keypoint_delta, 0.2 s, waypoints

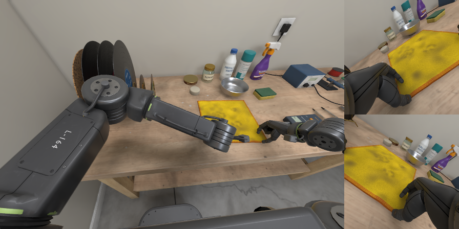R 376 448 271, -18 98 0, -2 0 100, 19, tips 12 17 105, 13 61 105, 5 36 63, -8 34 56, -18 33 50. L 164 448 268, 18 98 0, 2 0 -100, 19, tips 12 -17 105, 13 -61 105, 5 -36 62, -8 -34 56, -18 -33 50. Camera 464, 0 75 66, 100 0 0

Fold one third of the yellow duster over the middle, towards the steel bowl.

R500507501500499506500499494t500505499i500496499m501500500r500500499l500500499 L500507500499499508500499492t501493499i501506499m501500500r500500499l500501500
